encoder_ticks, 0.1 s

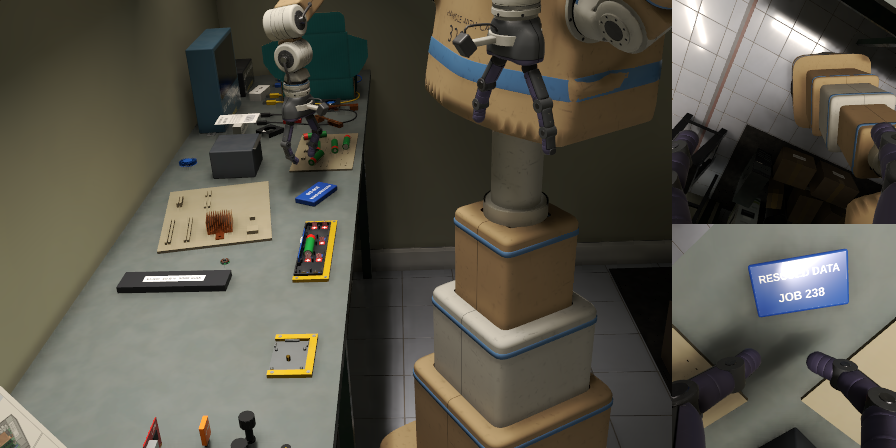R joints 88 76 -113 115 -67 -11 107, 270 -446 89, 1 0 -100, 94 35 1, 34, tips 0 -26 146, 0 25 146. L joints 155 47 -121 135 -75 43 -99, 259 303 375, 0 0 -100, 0 -100 0, 126, tips 0 75 146, 0 -74 147. Torso joints 625. Base. Camera 853 1050 730, -35 -81 -46, -90 43 -8
3051,2907,765,3355,1286,1924,3261,34,0,-26,146,0,25,146,3817,2585,669,3580,1189,2542,921,126,0,75,146,0,-74,147,625,0,0,2048

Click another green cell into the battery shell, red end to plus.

3022,3034,779,3316,1302,1936,3421,34,0,-26,146,0,24,146,3816,2584,669,3579,1189,2541,921,126,0,75,146,0,-74,147,626,0,0,2048
